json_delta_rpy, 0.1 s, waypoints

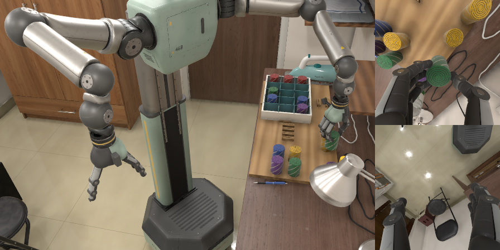R 421 -525 1186, 0 0 -100, 0 100 0, 126, tips 0 -75 145, 23 74 147, 0 74 147, -23 74 147. L 583 358 931, 1 0 -100, 42 91 1, 44, tips 0 33 145, 23 -19 147, 0 -29 147, -23 -18 147. Base. Camera 1081 -758 1880, -63 47 -61, 64 76 -7

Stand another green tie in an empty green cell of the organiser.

{"right": {"position": {"x": -0.1, "y": 1.3, "z": 0.5}, "rotation": {"roll": -0.1, "pitch": -0.1, "yaw": 0.0}}, "left": {"position": {"x": -17.1, "y": 15.1, "z": 5.9}, "rotation": {"roll": -0.2, "pitch": 0.2, "yaw": 1.0}, "grip": 0.23, "thumb": {"thumb_x": 0.0, "thumb_y": -16.1, "thumb_z": -4.0}, "index": {"index_x": 0.0, "index_y": 9.6, "index_z": -2.9}, "middle": {"middle_x": 0.0, "middle_y": 9.8, "middle_z": -2.0}, "ring": {"ring_x": 0.0, "ring_y": 9.4, "ring_z": -2.9}}, "base": {"forward": -0.3, "left": 0.1, "turn_left": 0.0}}
